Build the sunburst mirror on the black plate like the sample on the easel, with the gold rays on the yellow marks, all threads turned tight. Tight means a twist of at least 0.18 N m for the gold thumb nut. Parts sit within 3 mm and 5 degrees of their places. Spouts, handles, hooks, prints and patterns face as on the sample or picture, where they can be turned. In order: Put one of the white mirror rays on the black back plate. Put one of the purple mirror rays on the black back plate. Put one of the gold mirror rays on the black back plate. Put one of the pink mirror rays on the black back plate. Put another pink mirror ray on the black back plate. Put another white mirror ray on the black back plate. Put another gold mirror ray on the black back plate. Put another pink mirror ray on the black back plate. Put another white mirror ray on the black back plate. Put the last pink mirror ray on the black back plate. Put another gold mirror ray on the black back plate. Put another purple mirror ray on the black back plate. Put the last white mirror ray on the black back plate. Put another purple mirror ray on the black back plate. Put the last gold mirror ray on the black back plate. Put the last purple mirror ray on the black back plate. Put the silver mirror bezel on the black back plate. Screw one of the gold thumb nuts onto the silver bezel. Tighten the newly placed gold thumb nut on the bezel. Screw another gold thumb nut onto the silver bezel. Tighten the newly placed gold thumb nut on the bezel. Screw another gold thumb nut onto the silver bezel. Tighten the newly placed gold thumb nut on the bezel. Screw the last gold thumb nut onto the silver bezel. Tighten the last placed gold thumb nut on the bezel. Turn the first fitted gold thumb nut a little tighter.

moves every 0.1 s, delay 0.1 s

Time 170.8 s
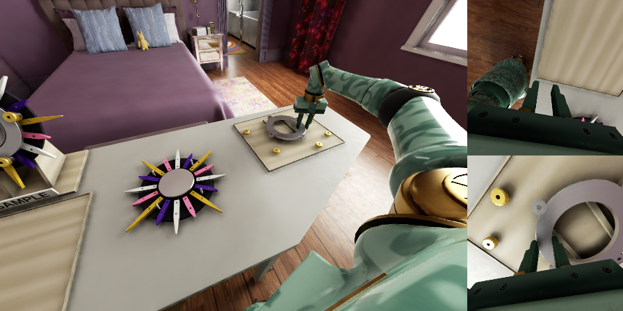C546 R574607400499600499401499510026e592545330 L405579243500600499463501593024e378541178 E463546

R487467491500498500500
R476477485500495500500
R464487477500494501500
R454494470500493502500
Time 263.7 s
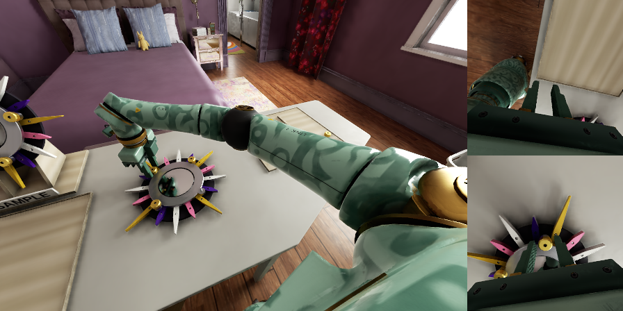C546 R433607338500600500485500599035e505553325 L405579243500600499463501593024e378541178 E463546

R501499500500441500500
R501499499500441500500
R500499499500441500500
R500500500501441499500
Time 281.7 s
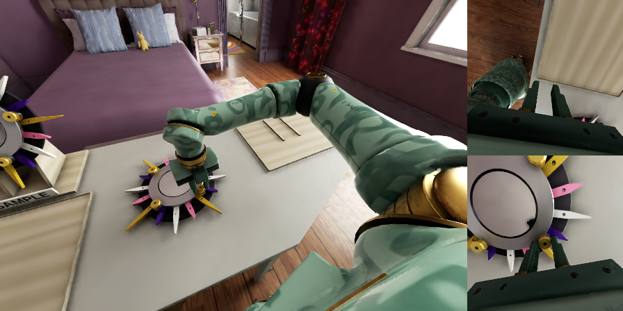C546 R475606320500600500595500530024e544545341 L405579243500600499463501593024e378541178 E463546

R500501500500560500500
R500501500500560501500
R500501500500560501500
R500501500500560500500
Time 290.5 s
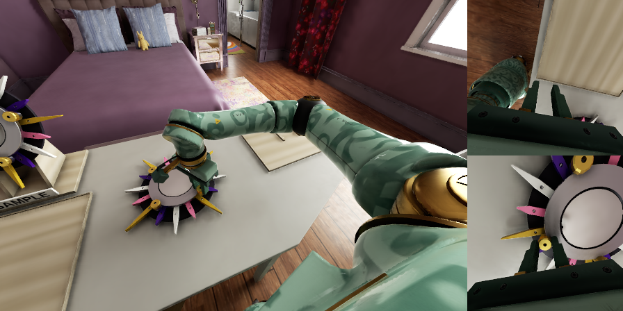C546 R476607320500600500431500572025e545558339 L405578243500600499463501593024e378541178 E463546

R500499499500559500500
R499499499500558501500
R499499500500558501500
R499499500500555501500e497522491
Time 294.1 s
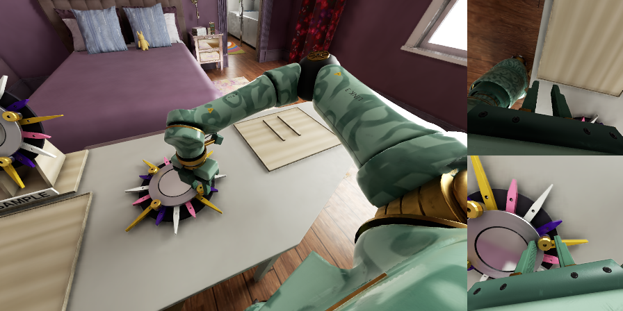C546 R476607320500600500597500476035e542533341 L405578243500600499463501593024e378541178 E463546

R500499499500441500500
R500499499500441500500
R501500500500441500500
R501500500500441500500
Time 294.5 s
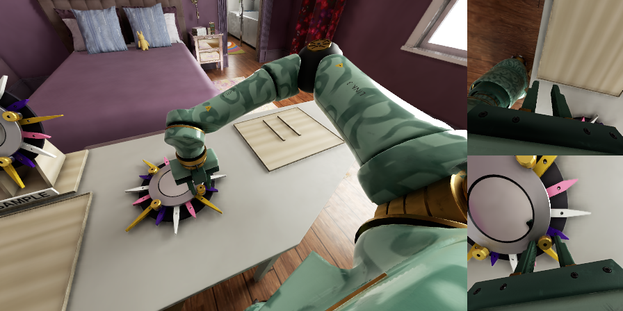C546 R476607320500600500580500560035e541528341 L405578243500600499463501593024e378541178 E463546

R500499500500450500483
R500499499500473500500
hold
hold
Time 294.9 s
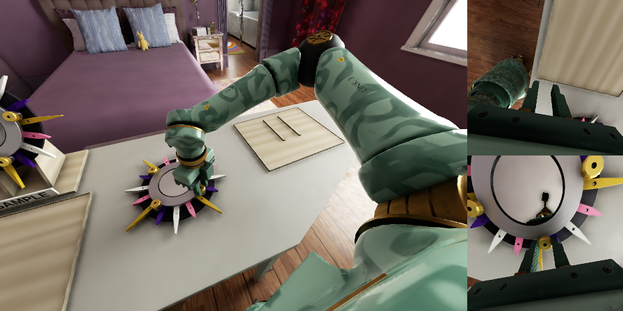C546 R475607320500600500544500590025e540526340 L405578243500600499463501593024e378541178 E463546

R500499499500510500500
R500499500500533500500
R500499500500551500490
R500499500500558500500
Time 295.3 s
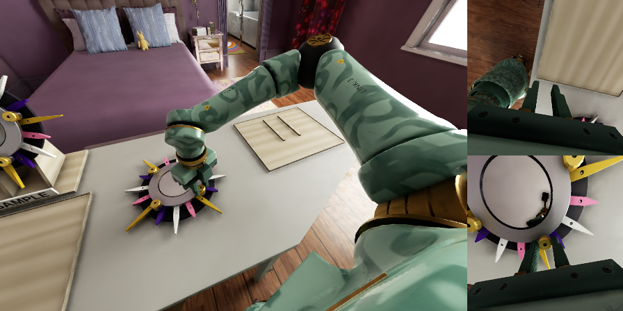C546 R475607320500600500578500563025e541528341 L405578243500600499463501593024e378541178 E463546

R500499500500559500500
R500499500500559500500
R500499500500559500500
R501499500500559500500
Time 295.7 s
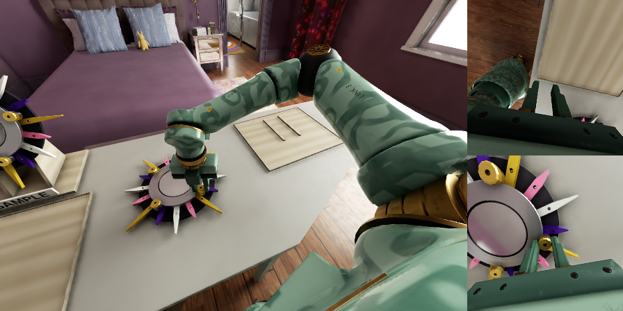C546 R475607320500600500598500479025e542533341 L405578243500600499463501593024e378541178 E463546

R501499500500559500500
R501499500500560500500
R501499500500560500500
R501499499500559500500
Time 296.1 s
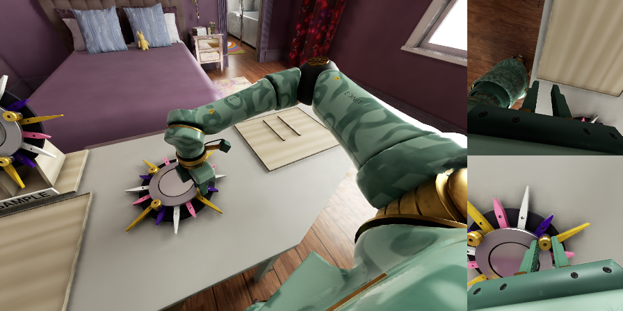C546 R475607320500600500544500410025e543538342 L405578243500600499463501593024e378541178 E463546

R501499499500559500500
R501499499500559500500
R501499499500559500500
R501499499500559500500
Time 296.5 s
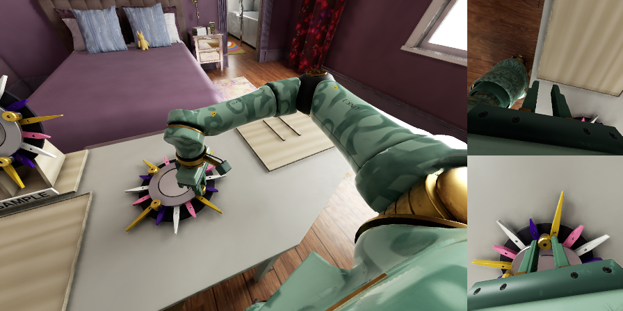C546 R475607320500600500457500410025e544544341 L405578243500600499463501593024e378541178 E463546

R501499499500559500500
R501499499500559500500
R501499499500559500500
R500499499500559500500
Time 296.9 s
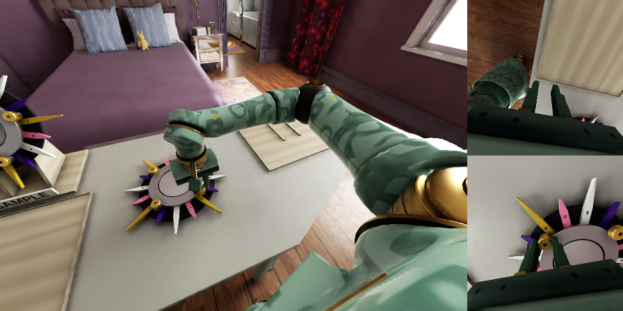C546 R476607320500600500403500477025e545550341 L405578243500600499463501593024e378541178 E463546

R500499499500559500500
R500499499500559500500
R500499499500559500500
R500499499500559500500
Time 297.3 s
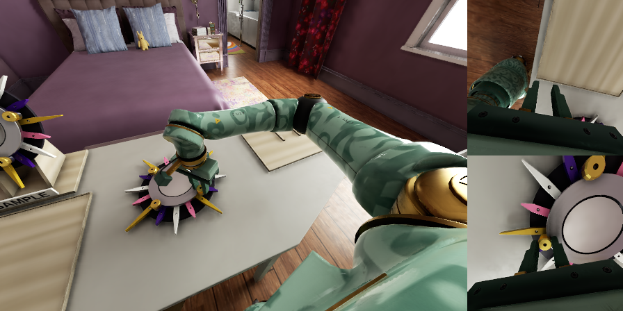C546 R476607320500600500421500562025e545557339 L405578243500600499463501593024e378541178 E463546

R499499499500559500500
R499499499500559501500
R499499499500558501500
R499499499500557501500
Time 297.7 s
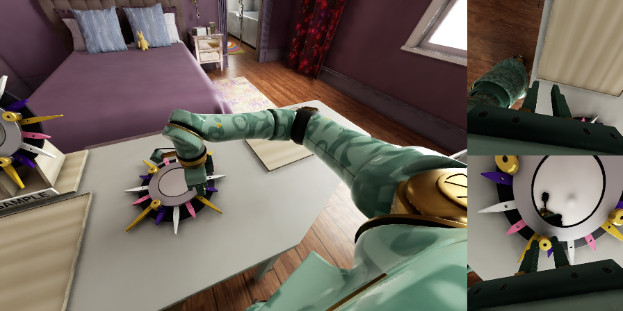C546 R476607320500600500499500600025e545564337 L405578243500600499463501593024e378541178 E463546

R499499499500550501500e497524490
R499499499500528501500
R499499499500509501500
hold
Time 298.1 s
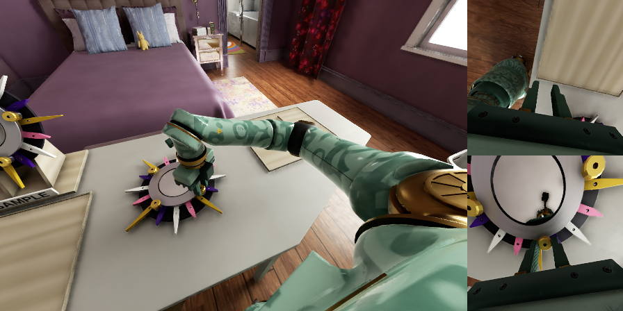C546 R476607320500600500545500589025e544570335 L405578243500600499463501593024e378541178 E463546

hold
R499499499500499501510
hold
hold
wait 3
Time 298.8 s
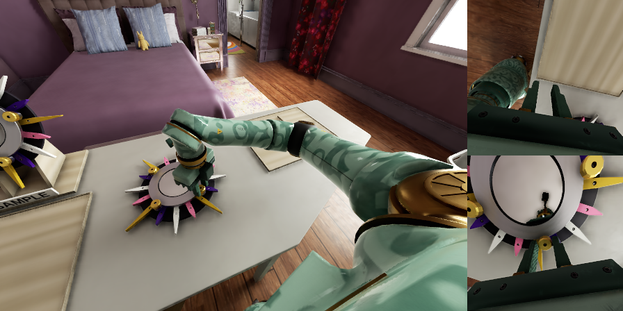C546 R476607320500600500545500589035e544570335 L405578243500600499463501593024e378541178 E463546

R500499500500492500500
R500499500501469500500
R500499500501449500500
R501500500500442500500e503479508
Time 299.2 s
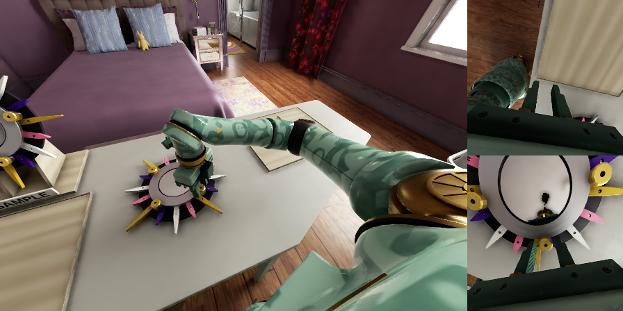C546 R475607320500600500515500599035e544567336 L405578243500600499463501593024e378541178 E463546

R501500500500441500500
R501499500500441500500
R500499499500441500500
R500499499500441500500
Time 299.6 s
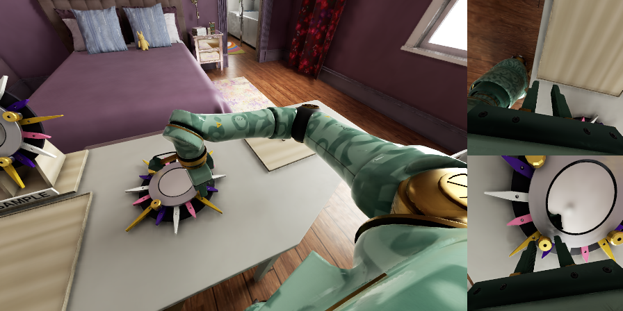C546 R475607320500600500432500573035e545558339 L405578243500600499463501593024e378541178 E463546

R501499499500442499500
R501499500500442500500
R500499500500441500500
R500499500500441500500
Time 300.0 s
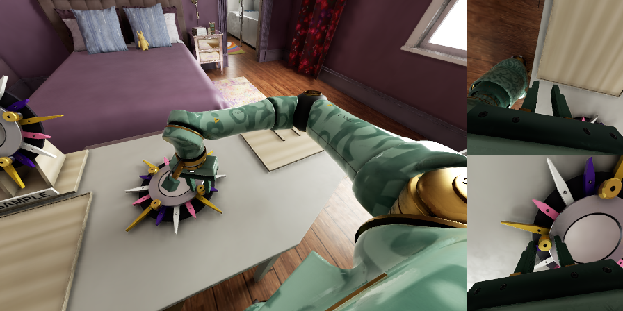C546 R475607320500600500400500493035e545551341 L405578243500600499463501593024e378541178 E463546

R500499500500441500500
R501500500500441500500
R501499499500441500500
R501499499500441500500
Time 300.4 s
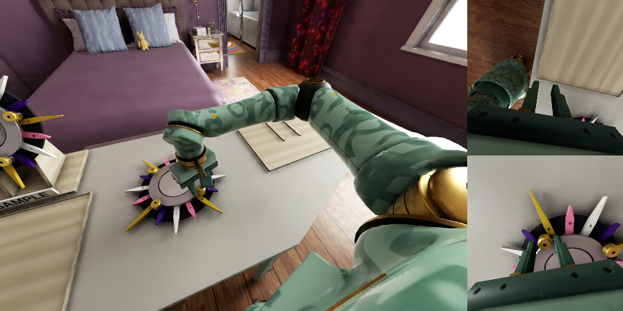C546 R475607320500600500443500418035e544544341 L405578243500600499463501593024e378541178 E463546

R500499500500441500500
R500499500500441500500
R501499500500441500500
R501500499499441500500
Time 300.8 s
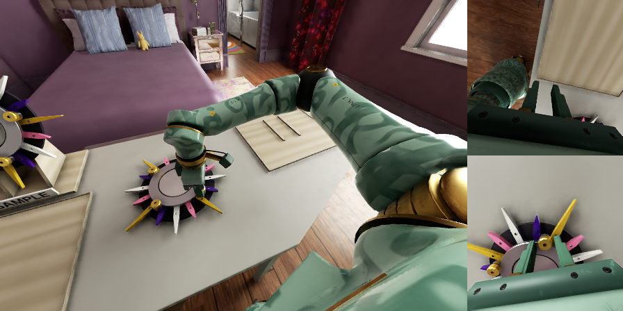C546 R475607320500600500529500404035e543538342 L405578243500600499463501593024e378541178 E463546

R500500499499441500500
R500499500500441500500
R501499500500441500500
R501499499500441500500
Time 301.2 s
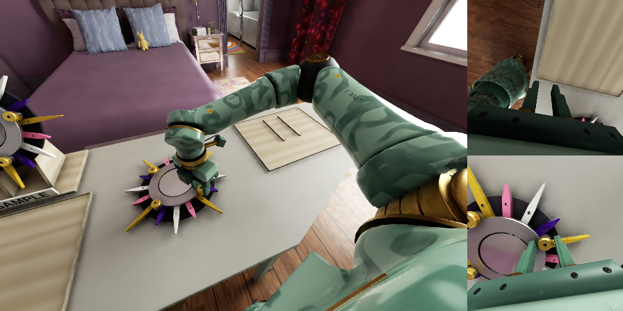C546 R475607320500600500593500463035e542533341 L405578243500600499463501593024e378541178 E463546

R500499499500441500500
R500499500500441500500
R500500500500441500500
R500500500500441500500
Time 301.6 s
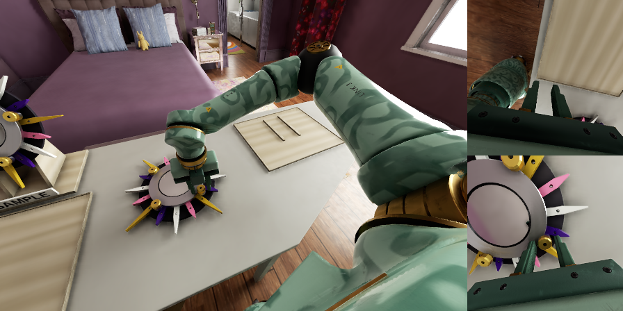C546 R475607320500600500587500549035e541528341 L405578243500600499463501593024e378541178 E463546

R501499500500449500483
R501499500500471500500
hold
R500500499500499500500
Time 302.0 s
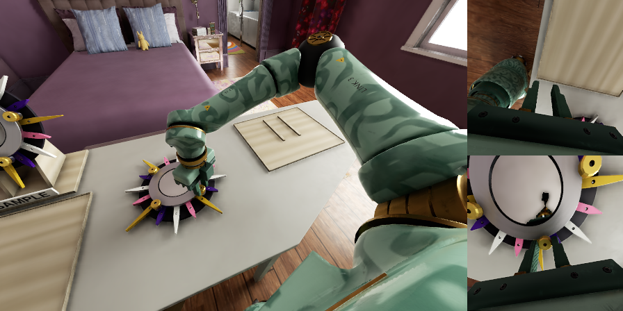C546 R475607320500600500544500590025e540526340 L405578243500600499463501593024e378541178 E463546

R500500499500507500500
R500500499500530500500
R500500499500551500490
R500501499500558500500
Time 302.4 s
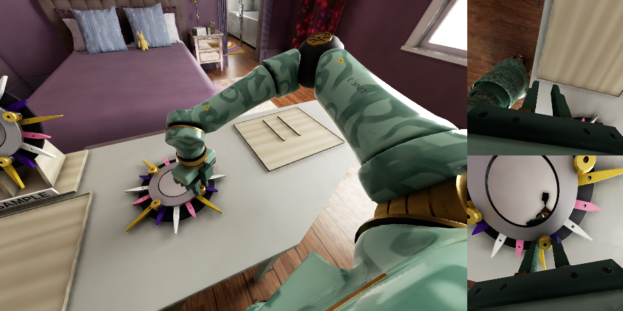C546 R475607320500600500569500572025e541528341 L405578243500600499463501593024e378541178 E463546

R500501500500559500500
R500501500500559500500
R500502500500559500500
R500502500500559500500
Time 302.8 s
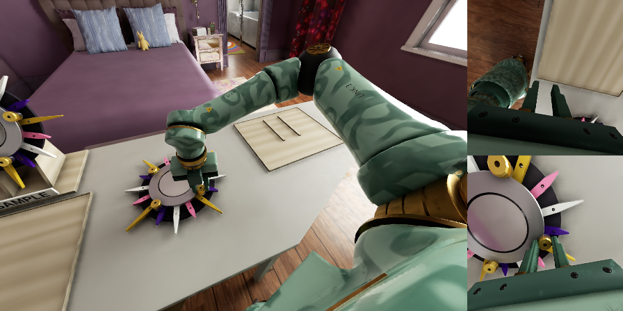C546 R475607320500600500600500492025e542533341 L405578243500600499463501593024e378541178 E463546

R501502500500559500500
R501503499500559500500
R501503499500560500500
R501503499500560500500
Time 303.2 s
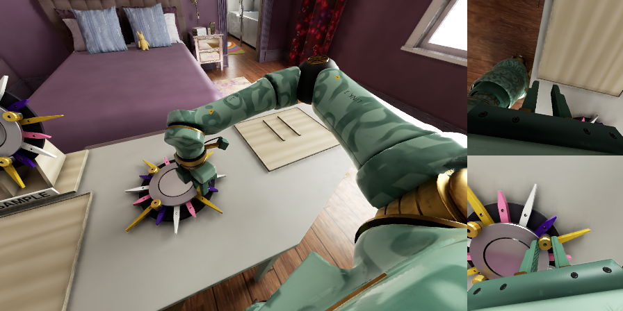C546 R475607320500600500556500417025e543538342 L405578243500600499463501593024e378541178 E463546

R501504499500560500500
R501504499500560500500
R501504499500552500500
R501504499500530500500
